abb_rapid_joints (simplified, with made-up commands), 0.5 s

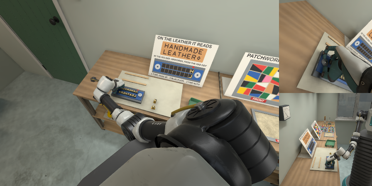R joints 27 -7 55 -42 -69 73, 554 -250 33, 0 0 -100, 50 -86 0, 9, tips 14 28 106, 30 62 107, 7 44 67, -9 40 59, -21 40 53. Torso joints 447. Base. Head -38 55. Camera 46 -48 740, 45 -36 -82, -62 -78 0
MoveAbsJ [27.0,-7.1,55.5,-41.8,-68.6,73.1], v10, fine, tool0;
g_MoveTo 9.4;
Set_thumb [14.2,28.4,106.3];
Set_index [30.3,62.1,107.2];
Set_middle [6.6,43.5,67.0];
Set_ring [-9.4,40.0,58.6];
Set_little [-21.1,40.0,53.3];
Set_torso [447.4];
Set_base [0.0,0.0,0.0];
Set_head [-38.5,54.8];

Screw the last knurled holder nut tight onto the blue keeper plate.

MoveAbsJ [35.2,-8.2,40.7,-45.1,-77.3,96.1], v150, fine, tool0;
g_MoveTo 0.0;
Set_thumb [23.2,44.7,97.6];
Set_index [21.4,46.5,97.8];
Set_middle [6.6,44.5,62.7];
Set_ring [-10.3,41.9,56.4];
Set_little [-21.5,41.9,50.9];
Set_base [0.1,0.2,0.1];
